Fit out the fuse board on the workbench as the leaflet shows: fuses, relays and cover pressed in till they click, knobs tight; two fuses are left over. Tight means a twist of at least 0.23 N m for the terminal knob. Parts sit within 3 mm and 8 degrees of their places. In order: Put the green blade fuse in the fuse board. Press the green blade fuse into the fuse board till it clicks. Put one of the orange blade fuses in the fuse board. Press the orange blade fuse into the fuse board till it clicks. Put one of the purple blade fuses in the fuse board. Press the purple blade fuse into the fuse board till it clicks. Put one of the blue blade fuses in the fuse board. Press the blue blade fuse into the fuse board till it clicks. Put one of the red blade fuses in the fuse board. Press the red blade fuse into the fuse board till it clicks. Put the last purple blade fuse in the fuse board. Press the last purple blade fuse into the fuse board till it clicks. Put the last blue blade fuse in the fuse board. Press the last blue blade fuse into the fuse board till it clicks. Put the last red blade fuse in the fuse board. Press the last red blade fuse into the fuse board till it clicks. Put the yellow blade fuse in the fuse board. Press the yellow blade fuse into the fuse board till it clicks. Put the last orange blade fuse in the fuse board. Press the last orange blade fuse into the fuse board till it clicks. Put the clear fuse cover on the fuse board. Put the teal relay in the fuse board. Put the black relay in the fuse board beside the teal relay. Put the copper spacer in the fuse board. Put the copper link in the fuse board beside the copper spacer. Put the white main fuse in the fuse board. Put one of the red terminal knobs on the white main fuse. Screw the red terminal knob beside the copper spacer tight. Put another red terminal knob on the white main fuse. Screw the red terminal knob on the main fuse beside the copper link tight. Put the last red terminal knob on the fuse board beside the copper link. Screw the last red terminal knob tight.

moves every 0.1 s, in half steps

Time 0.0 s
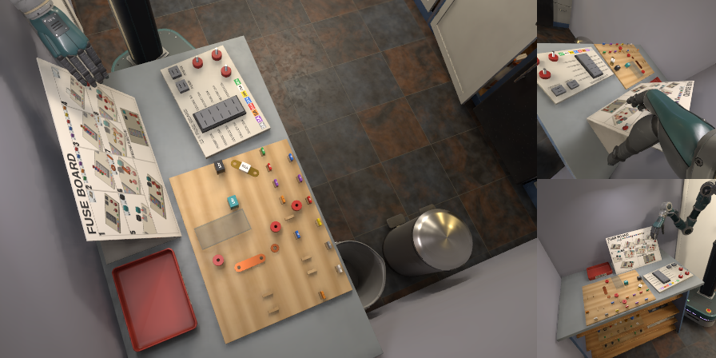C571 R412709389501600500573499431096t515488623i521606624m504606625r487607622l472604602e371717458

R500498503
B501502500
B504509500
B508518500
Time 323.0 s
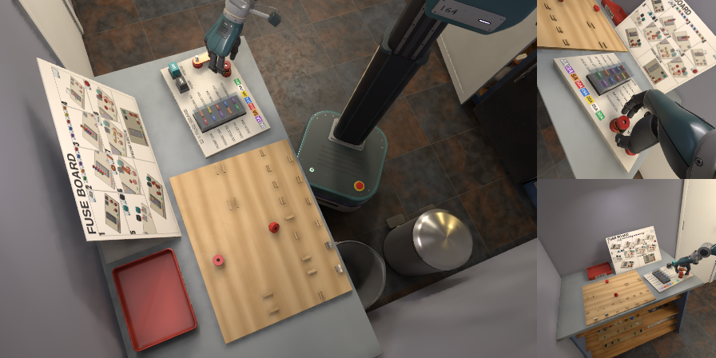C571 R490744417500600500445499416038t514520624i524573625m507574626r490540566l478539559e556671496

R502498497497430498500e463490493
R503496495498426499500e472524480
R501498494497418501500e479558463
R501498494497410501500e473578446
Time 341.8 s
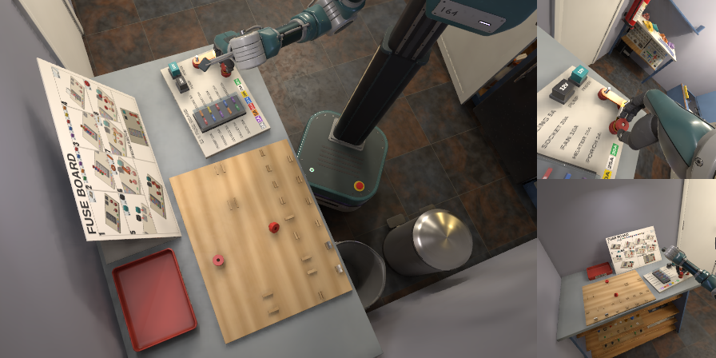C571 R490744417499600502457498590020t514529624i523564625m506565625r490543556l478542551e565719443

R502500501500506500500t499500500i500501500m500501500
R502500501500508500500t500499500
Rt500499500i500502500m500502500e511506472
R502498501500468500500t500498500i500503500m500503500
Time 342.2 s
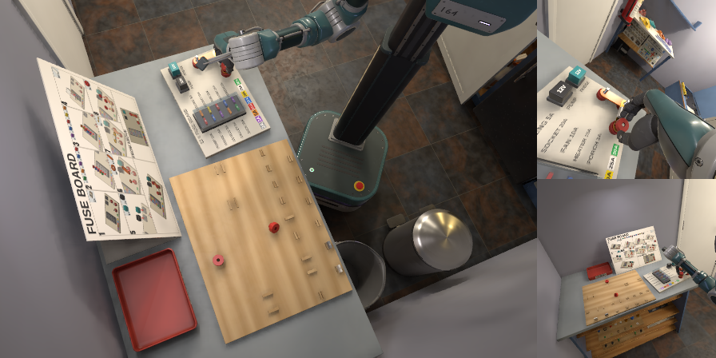C571 R490745417500600501459499591025t513527625i523565625m506567625r490543556l478542551e567720439

R502498501500422500500t501496500i500505500m500505500
R503498504500396500500t501493500i500507500m500507500r500499502l500500503
R503498504499388502500t501495500m500505500r500498506l501498505e524440642
R502498501497386501500r500499504l501498506
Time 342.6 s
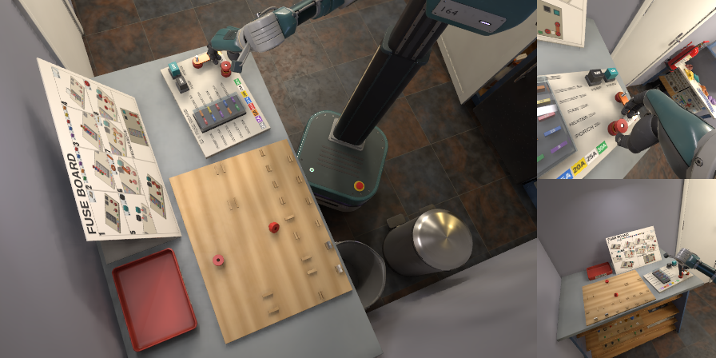C571 R490744417499600502408498539038t514521625i524573625m506574625r490541560l478541555e572713461

R503500499498388499500r500499506e496400642
R501500498498388499500r500499505
R504498497497390498500r500498503l500500502e464380610
R504496497496424500500r500500502e476420564
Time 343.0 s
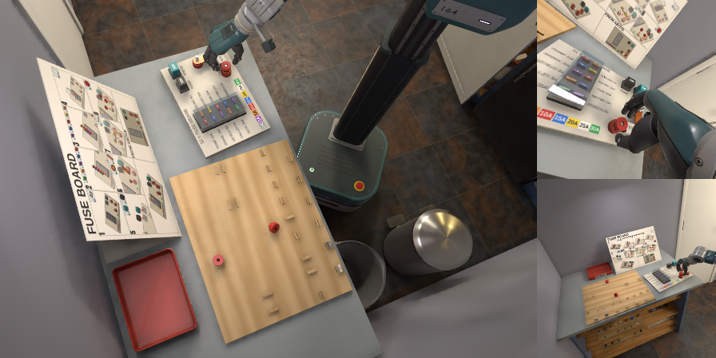C571 R490744417499600501407500463038t514520625i524573625m506574625r490540565l478540558e568690487

R501496498496468503500
Rl501499501
hold
hold
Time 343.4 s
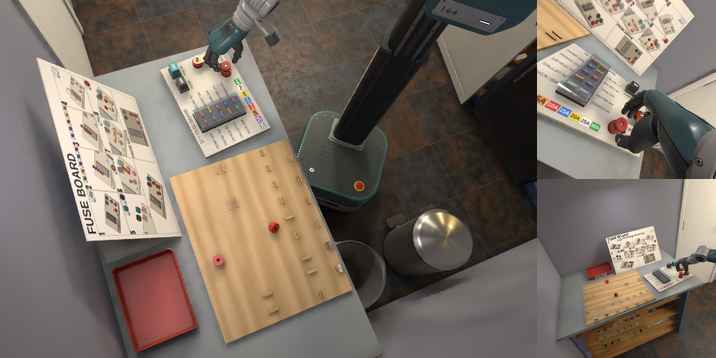C571 R490744417498600499410498457038t514520625i524573625m506574625r490540566l479539560e567686490

hold
hold
R500502496
hold
hold
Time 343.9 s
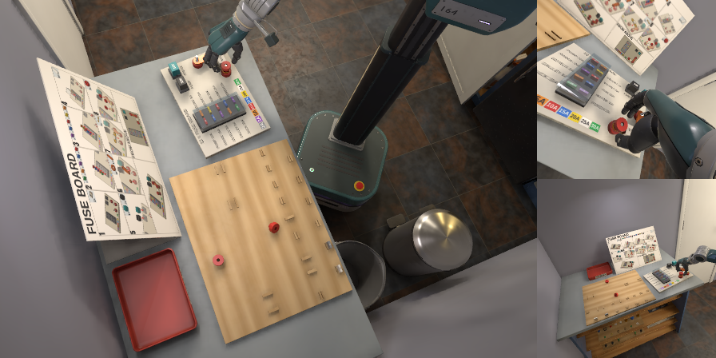C571 R490744417498600499410498457038t514520625i524573625m506574625r490540566l479539560e567686490

hold
R503500495500504500500t501505500i500497501m500496500
R504500493500508500500t501511500i500491501m500490500
R504500493500510500500t500506500i500494500m500494500
R503500495500510500500t500506499i500498499m500498499r500500499l500500499
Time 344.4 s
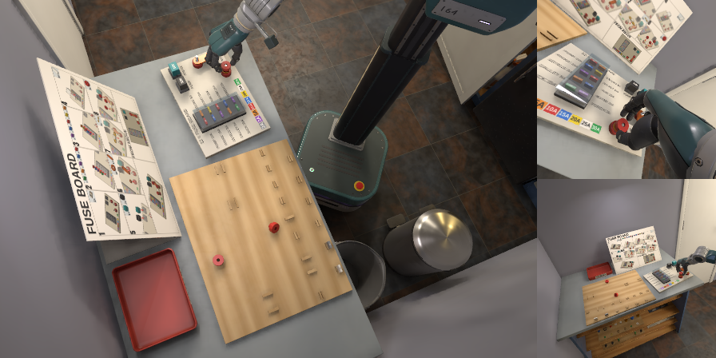C571 R490744416498600499408498461025t515526625i524566626m506566625r490540566l479539560e569689488

R502500497500508500500t501509497i500499498m500498498r500500497l500500497
R502500497500508500500t502514496i499496499m500496498l501500497
R500498496502510501500r500500497
R498498495502516501500t502513497i499496499m499496499r500500497l501501497
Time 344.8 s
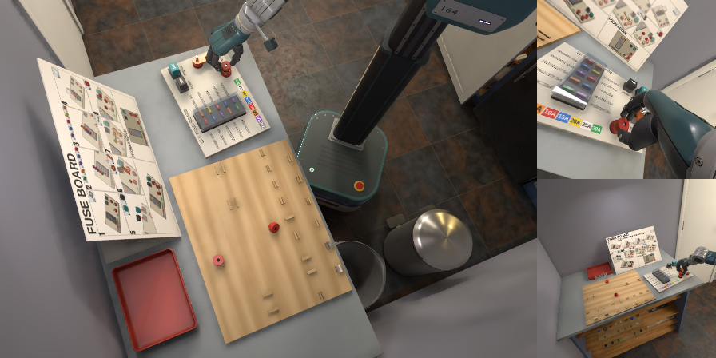C571 R491744416498600499405498468022t514529624i523565625m507566624r490540563l479539557e570692486

R497498496500546500500i500496499m499495499
R497498496500578500500r500500497l500500498e512572429
R500498496502596501500r500501497l500500498e485566425
R497498496502598501500l500500498e470560419
